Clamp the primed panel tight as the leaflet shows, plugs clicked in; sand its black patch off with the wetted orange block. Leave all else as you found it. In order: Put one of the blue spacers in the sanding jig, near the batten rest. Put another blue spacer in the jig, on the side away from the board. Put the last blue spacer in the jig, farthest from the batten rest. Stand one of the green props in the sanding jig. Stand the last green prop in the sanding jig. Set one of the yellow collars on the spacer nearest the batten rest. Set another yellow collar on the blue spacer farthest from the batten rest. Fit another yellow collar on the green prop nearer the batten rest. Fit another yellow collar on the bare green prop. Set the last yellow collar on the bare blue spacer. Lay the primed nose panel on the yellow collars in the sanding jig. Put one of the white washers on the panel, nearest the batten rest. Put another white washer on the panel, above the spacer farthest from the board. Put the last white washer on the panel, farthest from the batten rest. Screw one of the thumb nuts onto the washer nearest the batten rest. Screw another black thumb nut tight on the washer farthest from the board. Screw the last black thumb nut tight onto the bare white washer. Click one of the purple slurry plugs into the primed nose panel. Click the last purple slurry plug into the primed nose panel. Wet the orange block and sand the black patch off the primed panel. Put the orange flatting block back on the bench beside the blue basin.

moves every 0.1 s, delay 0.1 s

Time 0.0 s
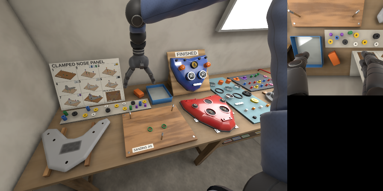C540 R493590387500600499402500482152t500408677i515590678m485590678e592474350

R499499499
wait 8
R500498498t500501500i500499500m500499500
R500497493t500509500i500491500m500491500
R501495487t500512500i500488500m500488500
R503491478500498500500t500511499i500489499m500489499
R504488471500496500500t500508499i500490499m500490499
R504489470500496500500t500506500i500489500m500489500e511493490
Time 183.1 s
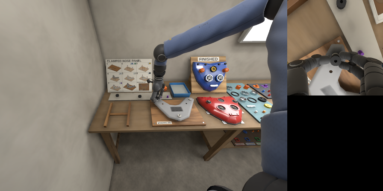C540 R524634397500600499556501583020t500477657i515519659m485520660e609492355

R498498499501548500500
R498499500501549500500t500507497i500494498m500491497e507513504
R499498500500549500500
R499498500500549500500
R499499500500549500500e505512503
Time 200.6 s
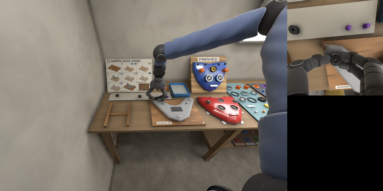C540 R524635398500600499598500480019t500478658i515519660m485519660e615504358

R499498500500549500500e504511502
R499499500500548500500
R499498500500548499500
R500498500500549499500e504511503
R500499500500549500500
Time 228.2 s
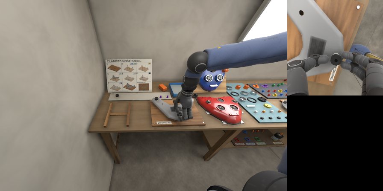C540 R558633359500600499526499404031t500473659i515526660m485526660e655510331

R498499498501452500500
R499499499500452500500e500501499
R499499499500453500500
R498498498500453500500e500500499
R499498498500452500500
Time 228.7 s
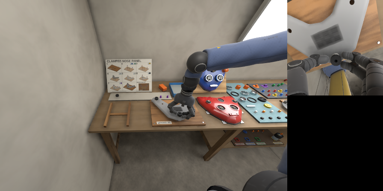C540 R558633359500600499592500460031t500473659i515526660m485526660e654509331

R499498498500452500500e502500498
R499499498500452500500
R499498498501453500500e501501498
R499499498500452500500
R500498499500452500500e503500497
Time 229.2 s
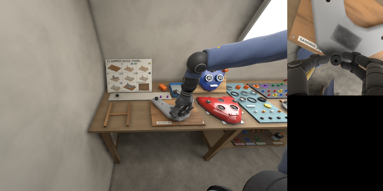C540 R558633358500600500583500555031t500473659i515526660m485526660e654508331

R500499499500455500500
R500499498500463500500e503501497
R500499498500474500500
R499498499500486500500
hold
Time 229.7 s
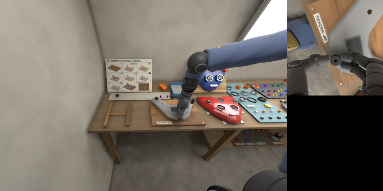C540 R558633358500600500531500595031t500473659i515526660m485526660e654507330

hold
R499499498500503500500t500502500i500499500m500498500
R499499498500504500500t500505500i500495500m500495500
R500499499500504500500
R500498499500504500500t500504500i500495500m500495500
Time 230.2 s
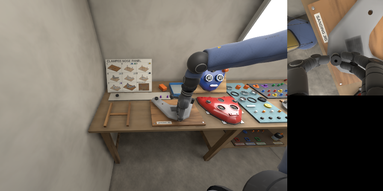C540 R558633358500600499533500594025t500476659i515523660m485523660e654507330

R499498499500506500500t500498500i500495500m500495500
R499499499500509500500i500499500m500495500
R499499499500515500500t500502498i500499499m500498499e501501499
R498499498501524500500t500506497i500496498m500496497
R498499498501535500500t500509496i500494497m500494496
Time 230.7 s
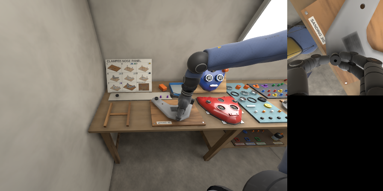C540 R558633358500600499551501586021t500476658i515520660m485520660e654508330

R498498499500542500500t500507497e502503499
R498498500500547500500
R498498500500549500500t500507497i500493497m500492497e502503499
R499498500500549500500
R499498500500548500500e502503499
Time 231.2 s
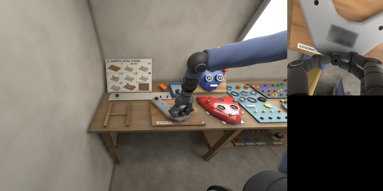C540 R558633358500600500596500529019t500478658i515519659m485520660e654508330

R499498500500549500500
R499498500500549500500
R499498500500549500500e502504499
R499498500500549499500
R499498500500549499500e502503500
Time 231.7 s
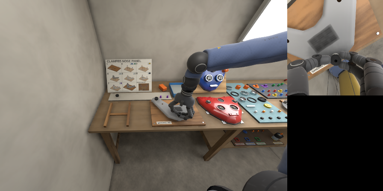C540 R558634359500600500576500435019t500478658i515519659m485520660e654509331

R499498500500549500500
R500498500500548500500e504504497
R500498500500549500500
R500498499500549499500e503504499
R500499499500549500500e503503498
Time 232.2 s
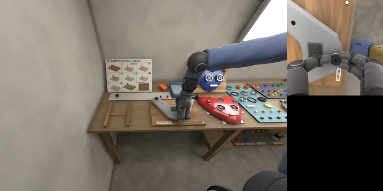C540 R558633359500600500504500400019t500478658i515519659m485520660e655510331

R500499499500549500500
R500498499500549500500e504504497
R500498499500549499500
R500498499500548499500
R499498499500547500500e504505498
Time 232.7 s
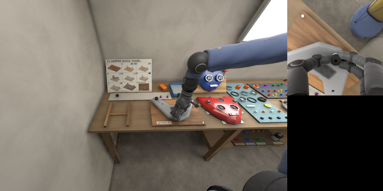C540 R559634359501600500417500444019t500478658i515519659m485520660e656511331

R499498499500547500500
R499498498500547500500e503503498
R499499498500546500500
R499499498500547500500e503503498
R499498498500547500500
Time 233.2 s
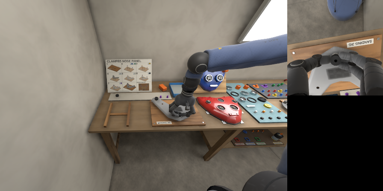C540 R559634358500600500404500528019t500478658i515519659m485519660e656513331

R499498498500547500500e504503497
R499499498500546500500
R499498498500546500500e502503498
R499498499500545500500
R498499499500538500500
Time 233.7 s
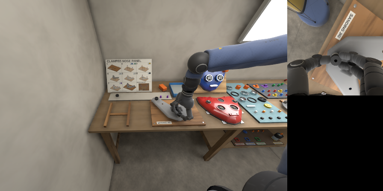C540 R559634358500600500459500591019t500478658i515519659m485519660e656513330

R499498499500529500500
R499498499500516500500e502501498
hold
hold
R499498498500500500500
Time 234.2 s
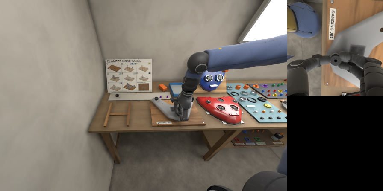C540 R558634358500600499494501600019t500478658i515519659m485519660e656513331

hold
hold
R499498499500498500500t500505498i500495498m500494498
R499498499501496500500t500502499i500498499m500498499
R499498499501490500500t500499500i500501500m500501500
R500499499500481500500t500498500i500502500m500502500
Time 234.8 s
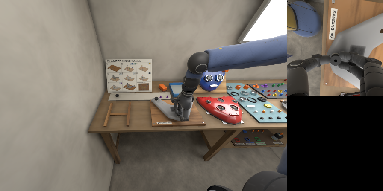C540 R558634358500600500490500599020t500477658i515519660m485520660e656513331

R500499499500468500500t500497500i500503500m500503500e501501498
R500499499500458499500t500496500i500504500m500504500
R499498499500453499500t500496500i500505500m500505500
R499499500500452500500t500498500m500503500e502501498
R500499500500452500500i500502500
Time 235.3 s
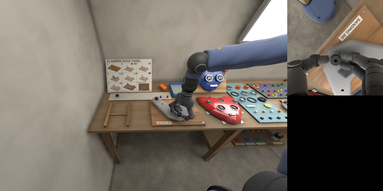C540 R559634358501600500428501569030t500472658i515525660m485525660e656513331

R500498499500453500500e503501497
R500498499500453500500
R499499500500452500500e502500498
R499499500500452500500
R499498500500452500500e501500499
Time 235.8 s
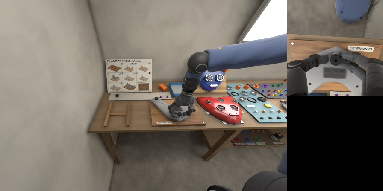C540 R559634358500600499401500487031t500472658i515526660m485526660e656512330

R499498500500452500500
R498498500500452500500e501500499
R498499499500453500500
R498498499501453500500e501500498
R499499499501452500500
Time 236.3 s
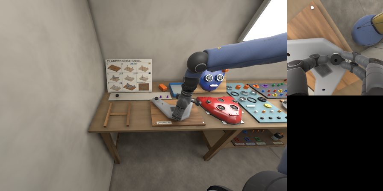C540 R559634359500600499448500415031t500472658i515526660m485526660e655511331

R499499499500452500500e501500499
R499499499500453500500
R498498499500452500500e501500499
R499499498500452500500
R499498499500452500500e501500498
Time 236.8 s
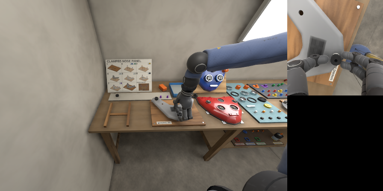C540 R558634359500600499526499404031t500472658i515526660m485526660e655510331

R499499498500453500500
R498499498500452500500e501499499
R498499498501452500500
R498498499501452500500e502500498
R499498498500453500500
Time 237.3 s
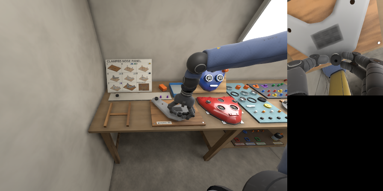C540 R558634359500600500595500469031t500472658i515526660m485526660e654509331

R499498498500452500500e503500497
R499499498500452500500
R499498499500452500500e502500498
R500499499500452500500
R500499498500452500500e502501498
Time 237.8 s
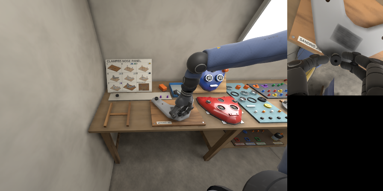C540 R558634358500600500583500555031t500472658i515526660m485526660e654508331

R500499498500455500500
R499498498500463500500
R500498498500473500500e502500497
R500499499500486500500
hold
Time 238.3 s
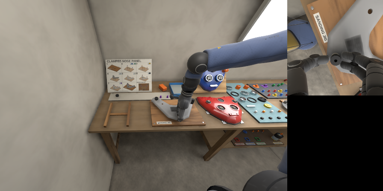C540 R558634358500600499531501595031t500472658i515526660m485526660e654507330

hold
R499498499500502500500t500503500i500498500m500498500
R499498498501504500500t500506500i500495500m500495500
R499498498501504500500m500495500
R499499499500504500500i500495500m500495500
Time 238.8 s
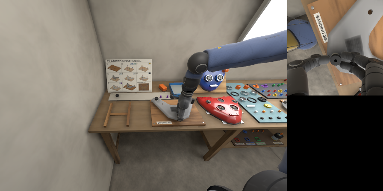C540 R558634358500600500532500595027t500475658i515524660m485524660e654507330

R498499499500506499500t500498500i500495500m500495500
R498499499500509499500i500495500m500500499
R498499499500516500500t500501499i500499499m500498498
R499499498500524500500t500505498i500498498m500495498
R499499498500534500500t500508497i500496497m500492497e504503498
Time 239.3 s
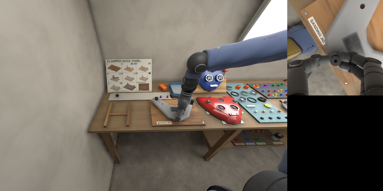C540 R558634358500600500547500588022t500475658i515519660m485521660e654507330

R499498499500542500500t500507497i500495498
R499498500500547500500t500507497i500494498m500492497e502504499
R499498500500548500500t500507497
R498498500501548500500m500492497e503503499
R498499500501549500500t500508497
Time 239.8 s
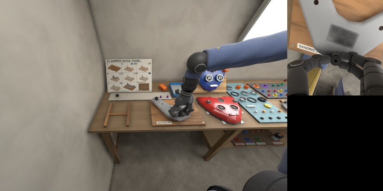C540 R558634358500600499598500521019t500477658i515518659m485520660e654508331

R499498500500549500500e504504498
R499498500500549500500
R499499500500549500500e502504499
R499499500500550500500
R499498500500549500500e502505499
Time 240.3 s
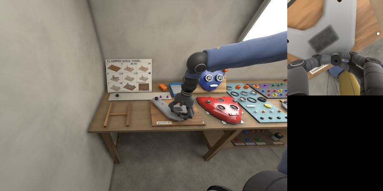C540 R558634359500600499576500435018t500478658i515518660m485520660e654509331

R499499499500548500500
R500499499500549500500e504503497
R500499499500549499500
R499499499500549499500
R500499499500549500500e503506498
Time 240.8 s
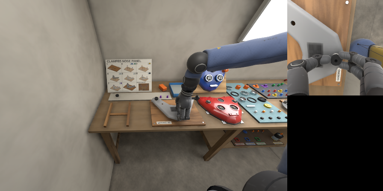C540 R558634359500600500503500400018t500478658i515519660m485520660e655510331

R500499499500549500500
R499499499500549500500e503503498
R499499499500549500500
R499498499500548500500
R499499499500547499500e504503499
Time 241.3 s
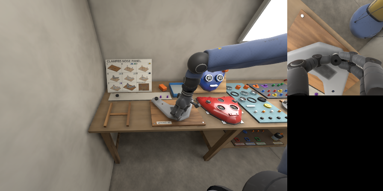C540 R559634359500600499417500444018t500478658i515518660m485519660e656512331

R499499499500547499500
R499498499500547500500e503501497
R499499499500547500500
R499499499500546500500
R499499499500546500500e504505498
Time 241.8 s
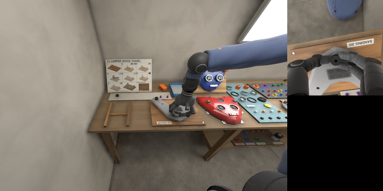C540 R559634358500600499402500520018t500478658i515518660m485519660e656512331

R499499499500547500500
R499499499500547499500e502503500
R499499499500546500500
R498499499500545500500e502503499
R499499499500539500500
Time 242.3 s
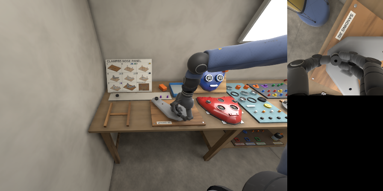C540 R559634358500600500459500591018t500478658i515518660m485519660e657514331

R499499499500530500500
R499499499500516500500
hold
hold
R499499499500498500500t500506497i500496499m500494497
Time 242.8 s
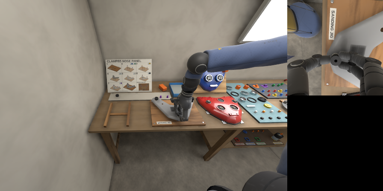C540 R558634358500600500494501600018t500478658i515518660m485519660e656514331

R499499499500496500500t500502499i500499499m500498499
R500499499500490500500t500499500i500501500m500501500e502499497
R500499500500481500500t500498500i500502500m500502500
R499499500500468500500t500497500i500503500m500503500
R500499499500458500500t500496500i500504500m500504500e502502498
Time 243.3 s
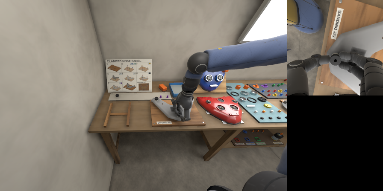C540 R559634358500600499472501596023t500475659i515520660m485521660e656513331

R500498499501453500500t500496500i500505500m500505500
R499498499501453500500t500498500e501500498
R500499499500453500500
R500499500500452500500t500501500e501501498
R499499500500452500500
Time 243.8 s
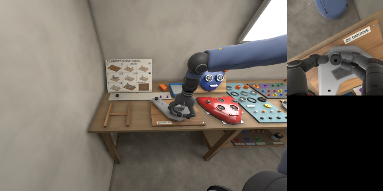C540 R559634358500600500408500540032t500472659i515526660m485526660e656513331

R499498500500452500500e500500499
R499498499500452500500
R499498499500452500500e500500499
R499499500501453500500
R498499500501453500500e501500499
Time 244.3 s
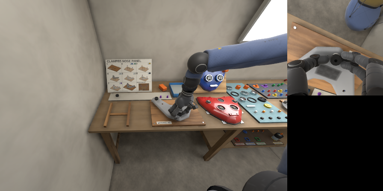C540 R559634359500600499412500453031t500473659i515526660m485526660e656512331

R499499499500452500500
R499498499500452499500
R499498499500453500500e501500498
R498498499500453500500
R498498499501452500500e500501499
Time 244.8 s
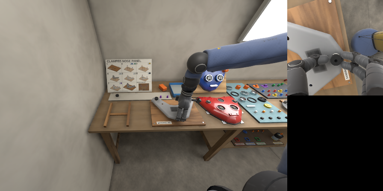C540 R558634359500600499481499402031t500473659i515526660m485526660e655511331

R499499499500452500500
R499499499500452500500e501500499
R499499498500452500500
R498499498500452500500e500499499
R498499498500453500500
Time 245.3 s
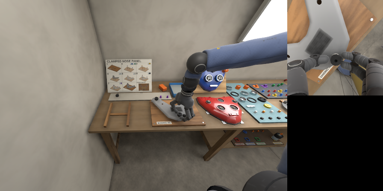C540 R558634359500600499566499425031t500473659i515526660m485526660e655510331

R498498499501453500500e502501498
R499498498500452500500
R499499498500452500500e502500498
R499499498500452500500
R499498498500452500500e501500498
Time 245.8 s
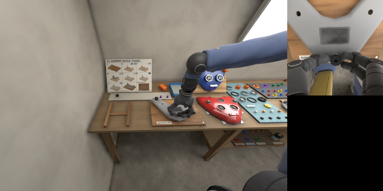C540 R558634358500600500600500504031t500473659i515526660m485526660e654509331

R499498498500452500500
R500498499500452500500e503501497
R500499499500452500500
R500499498500455500500e503501497
R500499498500463500500
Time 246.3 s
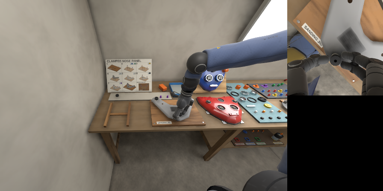C540 R558634358500600500559500581031t500473659i515526660m485526660e654508331

R499498499500474500500
R499499499500486500500
hold
hold
R499498498500502500500t500502500i500498500m500498500
